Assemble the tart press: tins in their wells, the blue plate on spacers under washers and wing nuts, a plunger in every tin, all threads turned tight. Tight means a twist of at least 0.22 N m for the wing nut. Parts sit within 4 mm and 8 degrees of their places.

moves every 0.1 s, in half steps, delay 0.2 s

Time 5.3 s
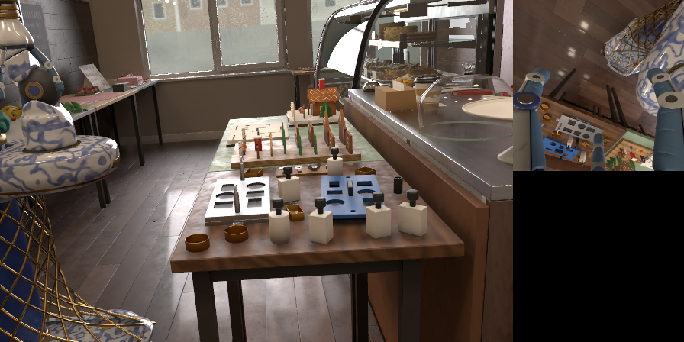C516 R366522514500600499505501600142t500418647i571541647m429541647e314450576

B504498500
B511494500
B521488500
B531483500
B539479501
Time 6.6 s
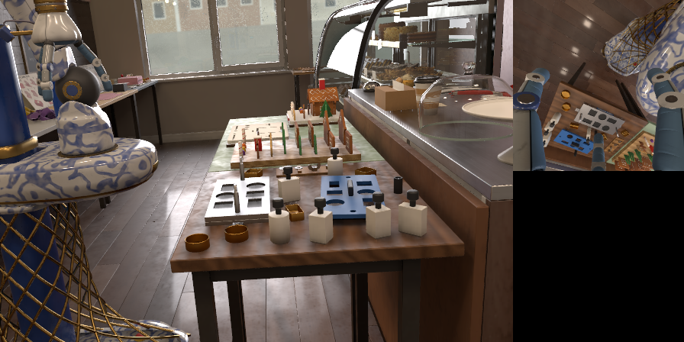C516 R403522492500600499505501600142t500418647i571541647m429541647e350450554

B518489500
B509495500
hold
hold
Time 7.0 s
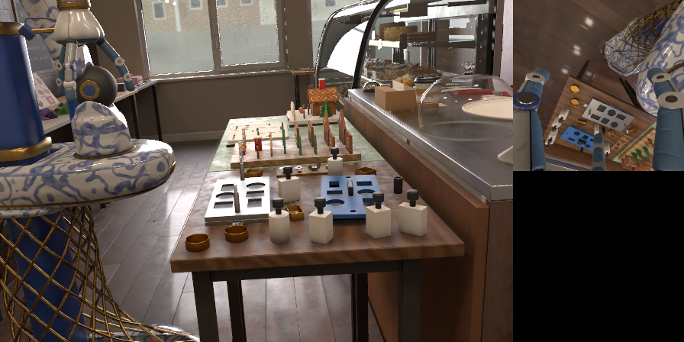C516 R415522485500600499505501600142t500418647i571541647m429541647e362450547

hold
hold
hold
hold
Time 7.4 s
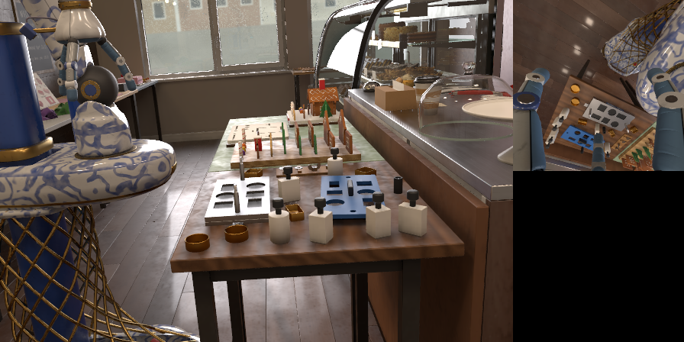C516 R415521485500600499505501600142t500418647i571541647m429541647e362450547

R513510497500502500500t500504500i496498500m504498500
R528526494500508500500t500510500i492495500m508495500
R546552490500520500500t500512500i490494500m510494500
R554572487500532500500t500510500i491495500m509495500
